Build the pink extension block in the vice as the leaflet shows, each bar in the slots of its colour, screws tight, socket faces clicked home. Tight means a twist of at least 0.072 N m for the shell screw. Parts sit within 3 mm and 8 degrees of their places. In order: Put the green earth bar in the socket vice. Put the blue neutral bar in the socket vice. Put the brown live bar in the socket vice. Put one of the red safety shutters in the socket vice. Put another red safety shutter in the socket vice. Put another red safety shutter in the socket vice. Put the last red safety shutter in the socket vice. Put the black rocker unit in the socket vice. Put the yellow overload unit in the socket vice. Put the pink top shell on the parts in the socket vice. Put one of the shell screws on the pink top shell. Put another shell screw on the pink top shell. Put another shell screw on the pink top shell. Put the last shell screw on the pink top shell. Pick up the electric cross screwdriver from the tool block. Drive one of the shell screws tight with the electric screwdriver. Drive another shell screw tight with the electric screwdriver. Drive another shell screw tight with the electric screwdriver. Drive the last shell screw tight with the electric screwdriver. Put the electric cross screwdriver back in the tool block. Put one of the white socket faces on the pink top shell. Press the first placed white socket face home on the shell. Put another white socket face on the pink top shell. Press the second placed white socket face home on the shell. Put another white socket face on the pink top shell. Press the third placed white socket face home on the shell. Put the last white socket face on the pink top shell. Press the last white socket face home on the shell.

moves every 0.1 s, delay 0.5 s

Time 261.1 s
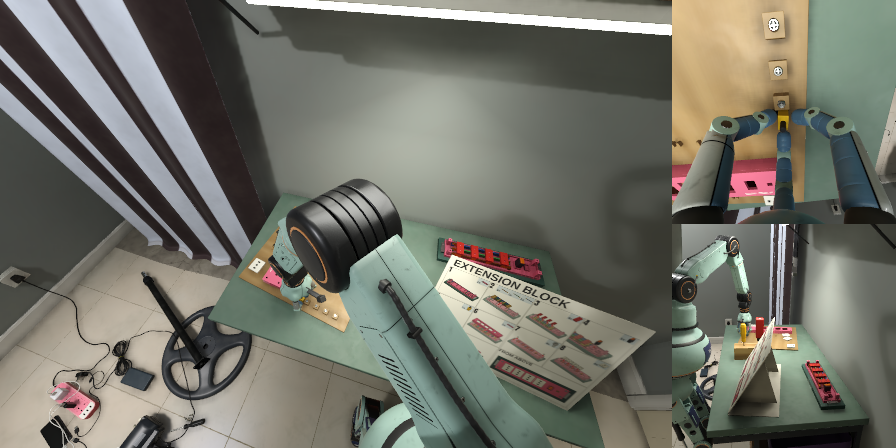C553 R474696318500600500413500451020t500482646i515509646m483510646e505558287

Rm504498500
Rm505497500
Rm506497500
Rt500503499i497498499m503498498
Rt500504498i495497498m504498496
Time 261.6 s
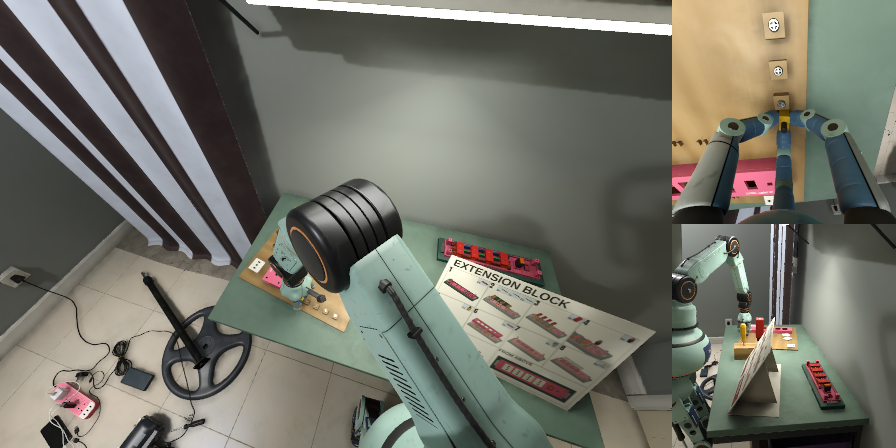C553 R474696318500600500413500451013t500486647i512508648m487507646e505558287

Rm504497496
hold
Rt500503499
hold
hold
